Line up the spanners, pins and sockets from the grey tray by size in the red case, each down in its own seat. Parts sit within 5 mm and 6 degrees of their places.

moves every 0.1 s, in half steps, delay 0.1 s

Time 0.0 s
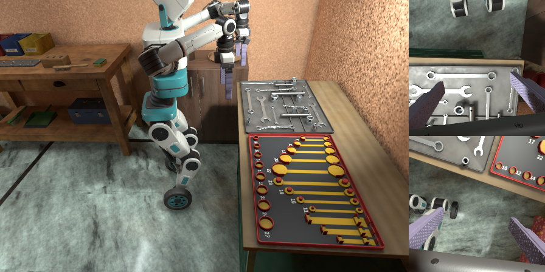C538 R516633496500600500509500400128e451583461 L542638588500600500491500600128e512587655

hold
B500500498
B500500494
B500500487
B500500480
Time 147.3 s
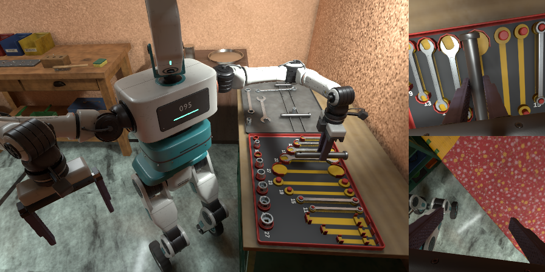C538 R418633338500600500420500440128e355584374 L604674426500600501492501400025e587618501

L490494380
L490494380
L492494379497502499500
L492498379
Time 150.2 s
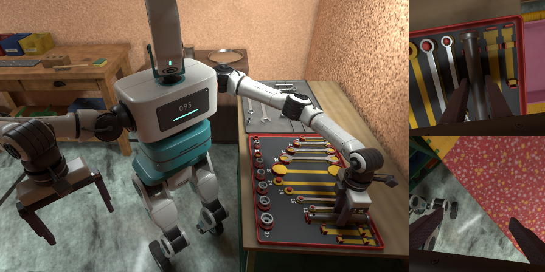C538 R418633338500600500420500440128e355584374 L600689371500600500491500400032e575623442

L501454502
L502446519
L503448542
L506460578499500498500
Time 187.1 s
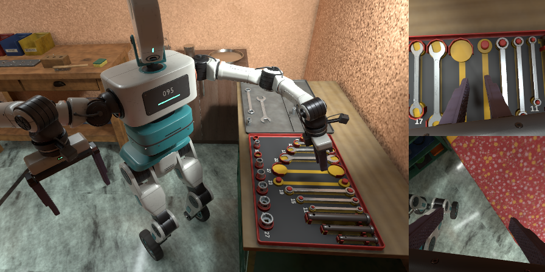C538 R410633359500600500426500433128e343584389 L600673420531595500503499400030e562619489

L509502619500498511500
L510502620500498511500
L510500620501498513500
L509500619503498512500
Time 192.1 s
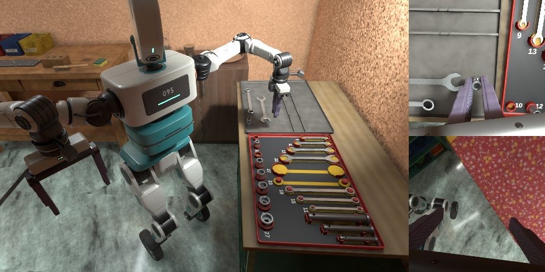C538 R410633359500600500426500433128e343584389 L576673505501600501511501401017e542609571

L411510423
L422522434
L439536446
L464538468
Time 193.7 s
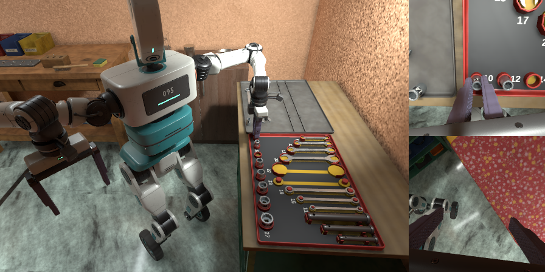C538 R410633359500600500426500433128e343584389 L550688482500600500509500400017e553617557

L501504502502500499510
L500502500502500499508
hold
hold
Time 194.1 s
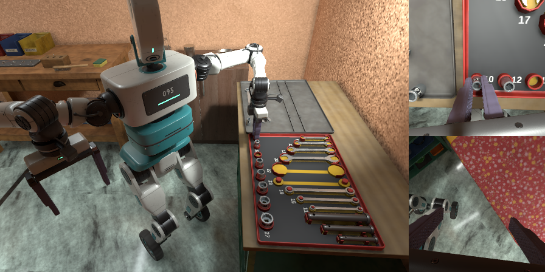C538 R410633359500600500426500433128e343584389 L550688482500600501509501400017e554618557

hold
hold
hold
L501494502
L501484502
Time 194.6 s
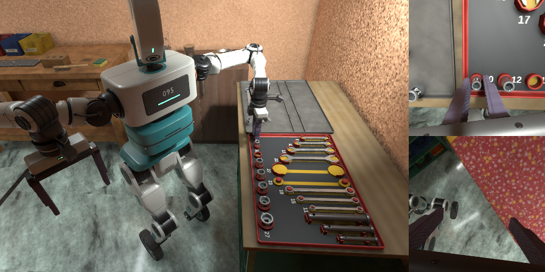C538 R410633359500600500426500433128e343584389 L550688482500600501509501400025e554618557

L500470500
L500460500
L500454509498500501500
L496454526499500503500
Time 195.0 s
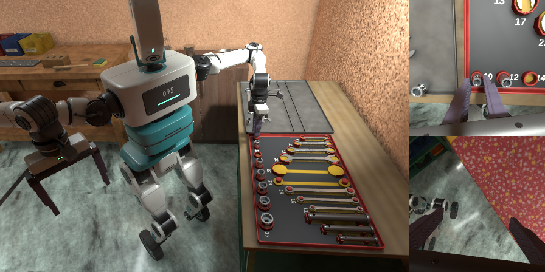C538 R410633359500600500426500433128e343584389 L550682483500600501509501400025e554617557

L493460553499498507500
L489472579499498512511e436466579
L488490595499498513500e416470586
L487504598499498513500e406472579
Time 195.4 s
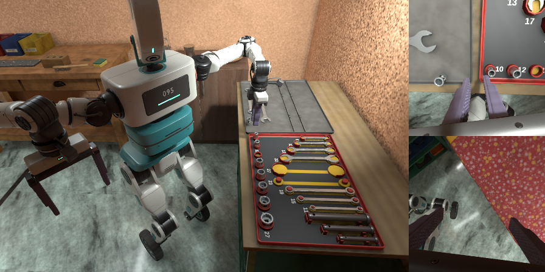C538 R410633359500600500426500433128e343584389 L549674494496600499510500400025e544610569

L489520584500498511500
L492530561500498509500
L496530535
L498526516501500502500
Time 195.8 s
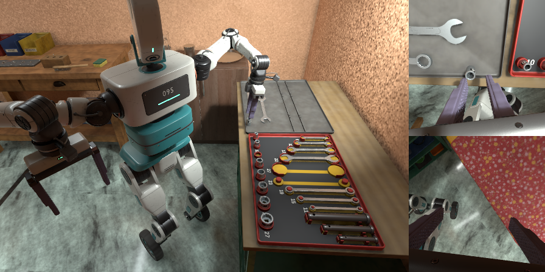C538 R410633359500600500426500433128e343584389 L546678511487599498511499401036e527605582

L500514504
hold
hold
hold
hold
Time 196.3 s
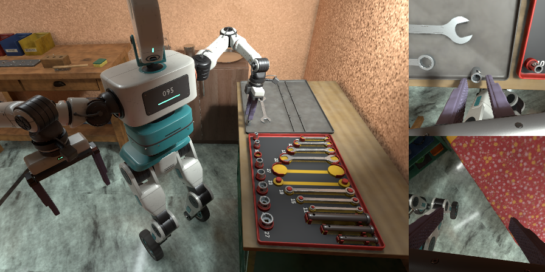C538 R410633359500600500426500433128e343584389 L546681513486599498511500401036e525604583

hold
L501500497
hold
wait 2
L500508500
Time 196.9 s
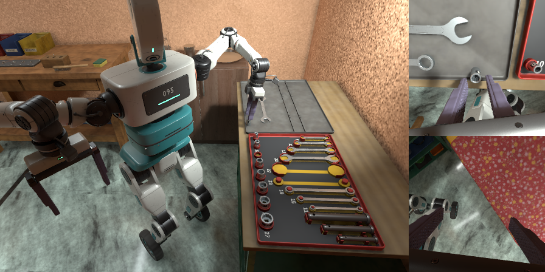C538 R410633359500600500426500433128e343584389 L546681513486599498511500401036e526604582

L501516502
L501524502
L500526500
L500524500
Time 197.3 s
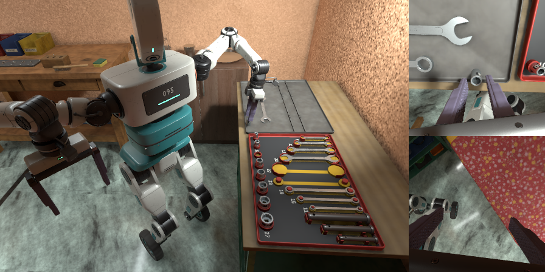C538 R410633359500600500426500433128e343584389 L546684513486599498511500401036e526604582

L500520500
L500514500
L500508500500500500464
hold
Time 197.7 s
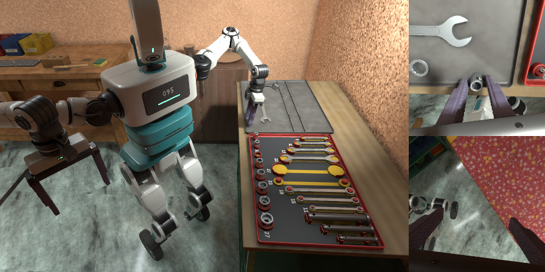C538 R410633359500600500426500433128e343584389 L546689513486599498511500401036e527604582

hold
L500500500
hold
hold
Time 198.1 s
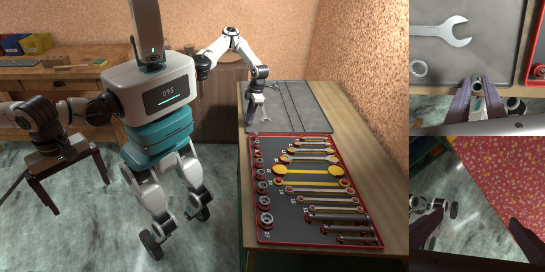C538 R410633359500600500426500433128e343584389 L546689513486599498511500401022e527604582

hold
L500494500
L500486500
L500472500
L499460498
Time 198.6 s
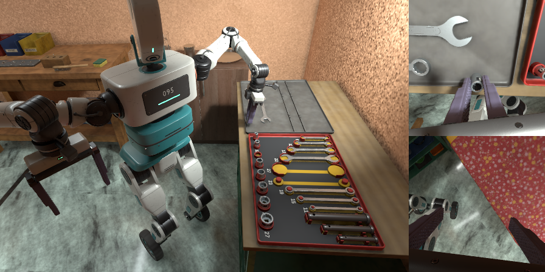C538 R410633359500600500426500433128e343584389 L546687513486599498511500401022e527604582

L501454487
L500452470
L501458438501504502500
L501468410501506502500
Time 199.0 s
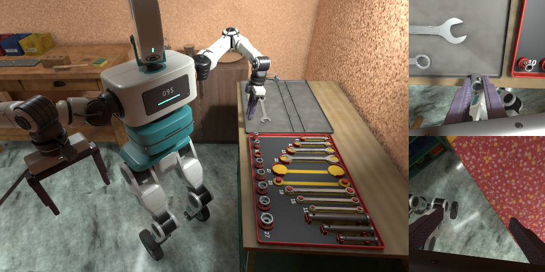C538 R410633359500600500426500433128e343584389 L546677508487599498511500401022e528604581

L503482394500506500500
L502494387500506500500
L502498385500506500500
L502500385497506499500e570532386
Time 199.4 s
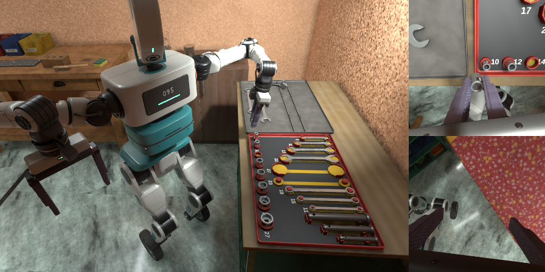C538 R410633359500600500426500433128e343584389 L547673485486599500506501400022e550613563

L502506385497506499500
L501512390497506499500
L500522406
L500532426497504499500
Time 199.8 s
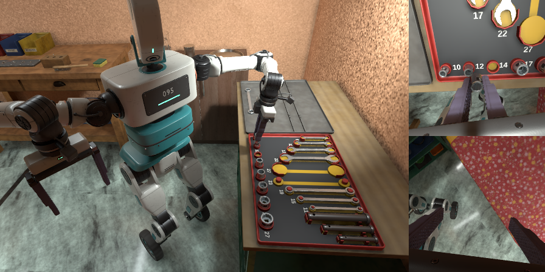C538 R410633359500600500426500433128e343584389 L548675461486599500502501400022e563620537

L501536458
L502532484
L501518497
L501506502500500500500
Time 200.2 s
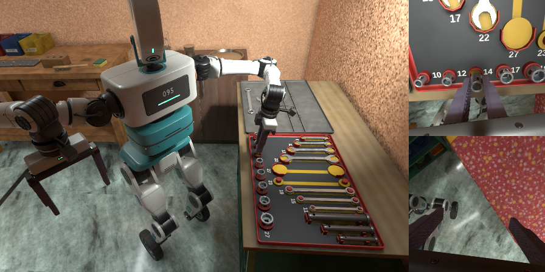C538 R410633359500600500426500433128e343584389 L548682453486599500500500400022e565623527

hold
hold
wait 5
L498504501
L498510501
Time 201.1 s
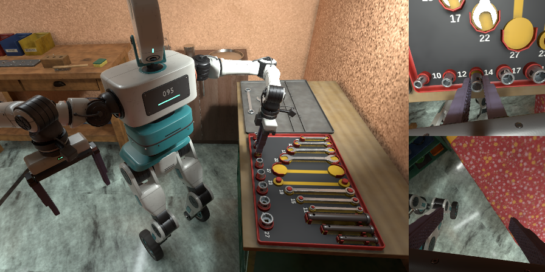C538 R410633359500600500426500433128e343584389 L548682453486599500500500400022e565624528

L501518502
L502520499
L502518499
L500514500
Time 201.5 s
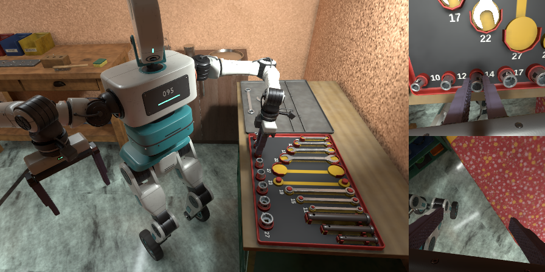C538 R410633359500600500426500433128e343584389 L548686453486599500500500400022e564625528

L500510500
L500506500500500500510
L500502500500500500508
hold
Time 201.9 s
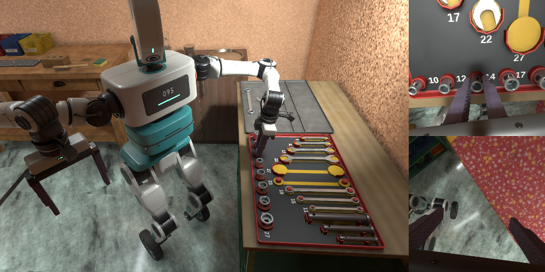C538 R410633359500600500426500433128e343584389 L548688454486599500500500400022e564626528

hold
L500498500
L500492500
L500484500
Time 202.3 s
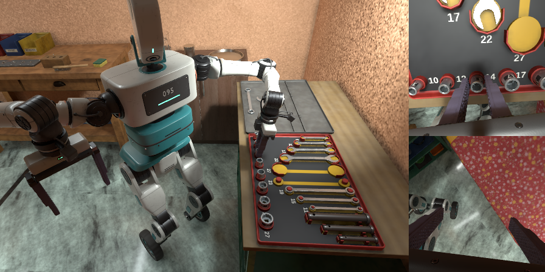C538 R410633359500600500426500433128e343584389 L548688454486599500500500400030e564626528

L500472500
L501462502
L503454516500492500500
L509452540499482498500
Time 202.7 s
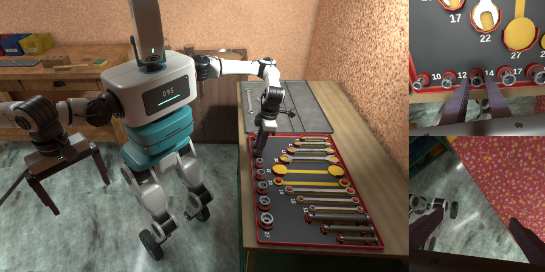C538 R410633359500600500426500433128e343584389 L548682454486599500500500400030e564624528

L519460572500468496500
L527474600503454497500
L529488614503448497500
L531496618503446497500
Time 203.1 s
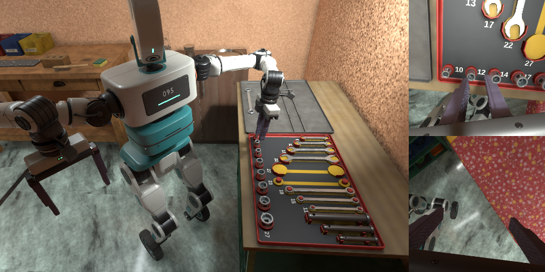C538 R410633359500600500426500433128e343584389 L551674465489599497519499402030e560618545

L531498620503446497500
L531500620503446497500
L532500621505446496500
L532500621505446496500e404472575
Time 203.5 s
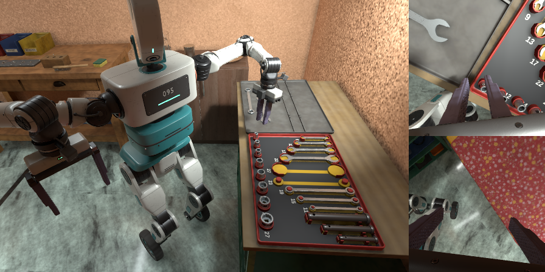C538 R410633359500600500426500433128e343584389 L558673494494600495561499421030e543610570

L531500620505444498500
L532500621505444498500
L532502621505444498500
L530506620505446498500
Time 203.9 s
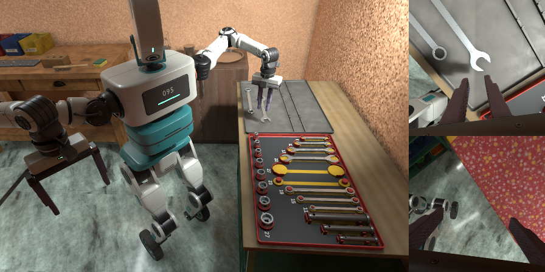C538 R410633359500600500426500433128e343584389 L565673521498600496588500453030e522604584

L528518608506452499500e452488515
L523528591506460499500e469498509
L516532556505474498500
L508530527504488498500
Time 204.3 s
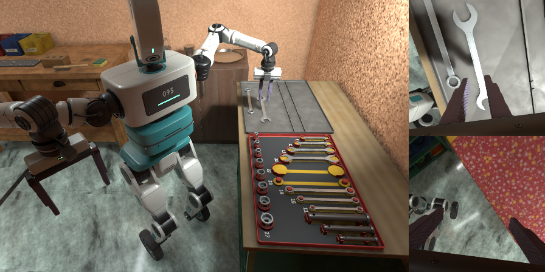C538 R410633359500600500426500433128e343584389 L570677544499600499599500488030e510601588

L502520510502496499500
hold
hold
hold
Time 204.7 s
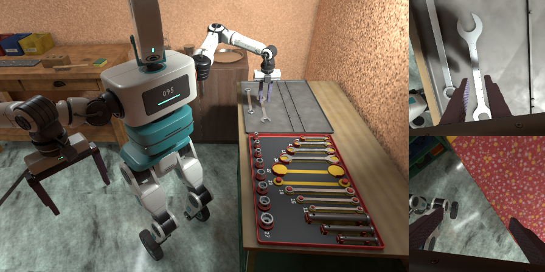C538 R410633359500600500426500433128e343584389 L571681548500600500600500493030e509601589

hold
L500512500
L500526500
L502536499
L502540499
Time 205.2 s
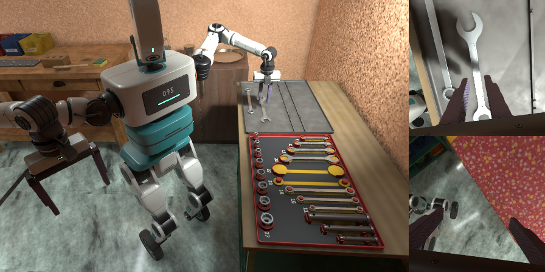C538 R410633359500600500426500433128e343584389 L571684548500600500600500493030e510601588

L500538500
L500530500
L500520500e503510501
L500512500500500500470
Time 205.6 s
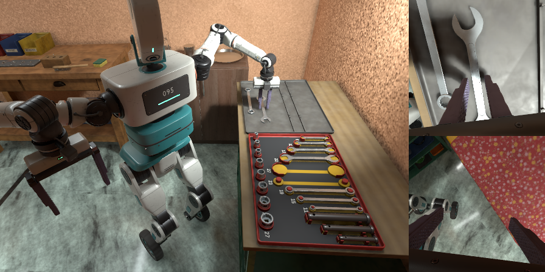C538 R410633359500600500426500433128e343584389 L572692548500600500600500493030e512601588

L500506500
L500502500
hold
hold
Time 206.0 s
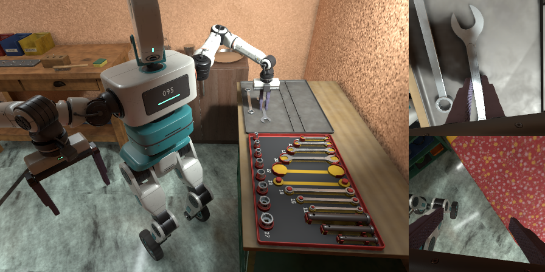C538 R410633359500600500426500433128e343584389 L571694548500600500600500493016e512602588

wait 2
L500492500
L500484500
L500468500
L499454498
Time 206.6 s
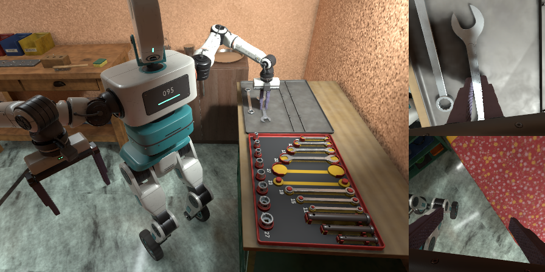C538 R410633359500600500426500433128e343584389 L572692548500600500600500493016e512602588

L500442491500502500500
L504438479500508500500
L510440448500520500500e529510491
L515450417500532500500
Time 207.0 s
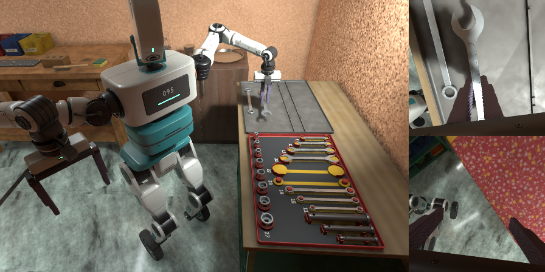C538 R410633359500600500426500433128e343584389 L572681546500600500600500491016e511600588

L519468395500540500500
L520484388500542500500
L519494386500542500500
L519498386498542501500
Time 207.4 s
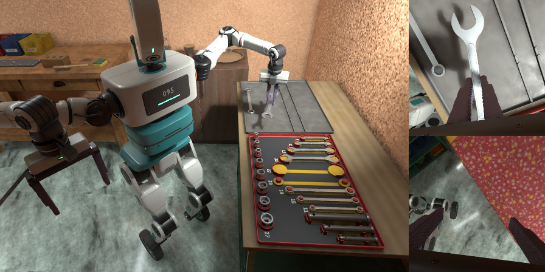C538 R410633359500600500426500433128e343584389 L576673525500600501593500463016e527604582

L521498385498542501500
L521498385499542498500
L519498386499544498500
L519498384497544499500
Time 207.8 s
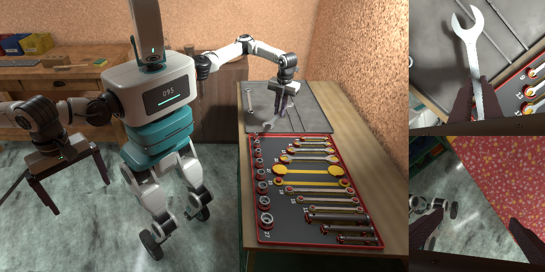C538 R410633359500600500426500433128e343584389 L580673503500600501579501439016e547611566

L519498384498542501500e559530401
L519498386500542500500e550520397
L521498385499542498500
L519498386499542498500
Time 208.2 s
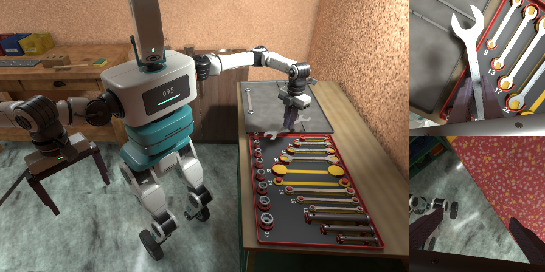C538 R410633359500600500426500433128e343584389 L585673475499600501551501414016e560618544

L519498386499544498500
L521498385497544499500
L521504385497542499500
L519512391499540498500
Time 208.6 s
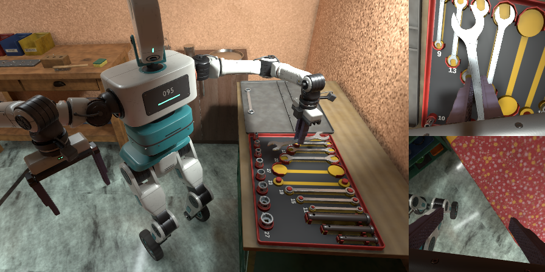C538 R410633359500600500426500433128e343584389 L590673450499600501520501402016e566621519

L518528407498534496500
L514540428497526497500
L509542461497516499500
L505534487
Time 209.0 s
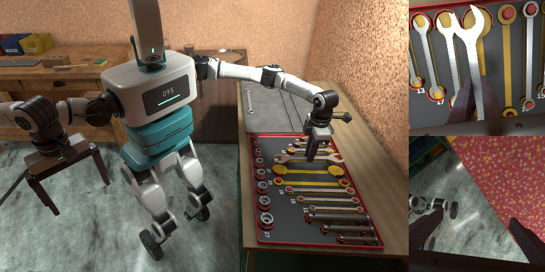C538 R410633359500600500426500433128e343584389 L593678431500600501496501400016e564621498

L502520499
hold
hold
hold
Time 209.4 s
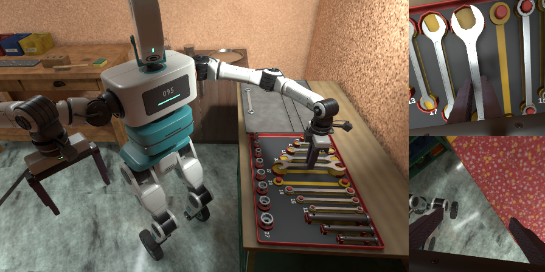C538 R410633359500600500426500433128e343584389 L594684428500600500491500400016e563623496

L501504502
L503510501
L503516501
L500518500
L498518501
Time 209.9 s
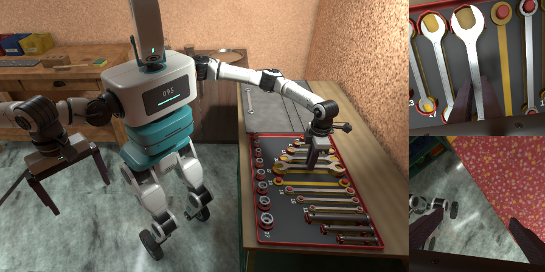C538 R410633359500600500426500433128e343584389 L594687428500600500492500400016e563624496

L500512500
L500506500
L500504500500500500510
L500502500500500500507
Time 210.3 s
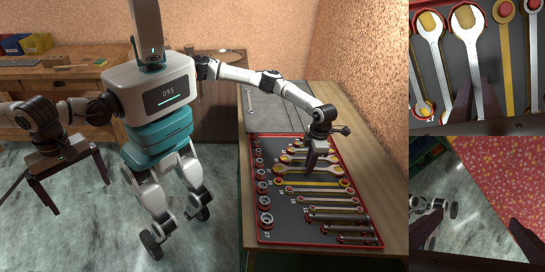C538 R410633359500600500426500433128e343584389 L594690428500600500492500400016e563626496

hold
hold
L498500501
L498492501
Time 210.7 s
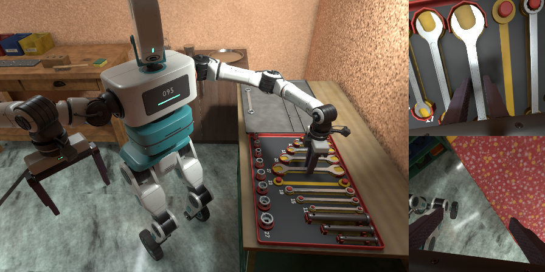C538 R410633359500600500426500433128e343584389 L594690428500600500492500400026e563626496

L500480500
L500462500
L499450503
L496444519500506500500
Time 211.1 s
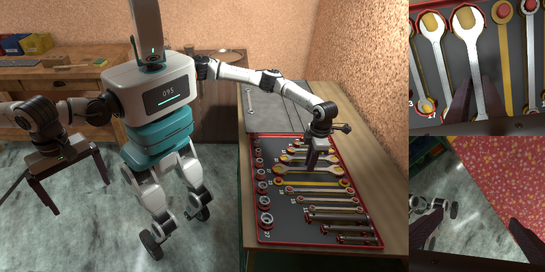C538 R410633359500600500426500433128e343584389 L594686428500600500492500400023e563624496

L489448540500512500500
L482460572500522500500
L475474596500532500505
L471488612501536502500
